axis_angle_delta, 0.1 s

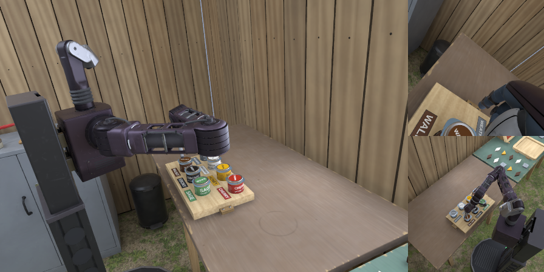R 345 -65 938, 0 0 -100, 45 90 0, 55, tips 14 -5 105, 13 88 104, 5 36 63, -8 33 56, -18 33 50. Base. Camera -130 -945 1374, 52 77 -36, 79 -60 -12

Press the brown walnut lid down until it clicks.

position: -1.2 -0.4 4.6; rotation: -0.61 0.75 0.25 0.1; gripper: 6.2; thumb: -0.1 -0.6 -0.2; index: 0.0 0.1 0.0; middle: 0.0 0.0 0.0; ring: 0.0 0.0 0.0; little: 0.0 0.0 0.0
base: 0.0 0.0 0.0
